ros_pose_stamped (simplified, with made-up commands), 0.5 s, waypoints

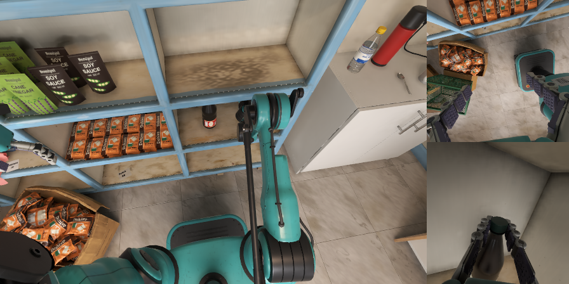R 830 -343 747, 92 -38 -11, -38 -93 0, 29. L 353 450 994, 0 0 -100, 0 -100 0, 116. Camera 42 -11 1510, 50 -8 -86, -16 -99 0
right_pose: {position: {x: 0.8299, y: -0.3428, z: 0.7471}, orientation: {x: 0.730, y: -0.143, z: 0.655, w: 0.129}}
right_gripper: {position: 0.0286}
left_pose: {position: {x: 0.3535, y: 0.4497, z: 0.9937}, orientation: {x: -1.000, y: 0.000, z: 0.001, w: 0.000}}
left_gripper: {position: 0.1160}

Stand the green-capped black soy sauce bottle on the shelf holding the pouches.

right_pose: {position: {x: 0.8298, y: -0.3429, z: 0.7602}, orientation: {x: 0.730, y: -0.144, z: 0.656, w: 0.128}}
right_gripper: {position: 0.0011}
left_pose: {position: {x: 0.3533, y: 0.4500, z: 0.9937}, orientation: {x: -1.000, y: 0.000, z: 0.000, w: 0.000}}
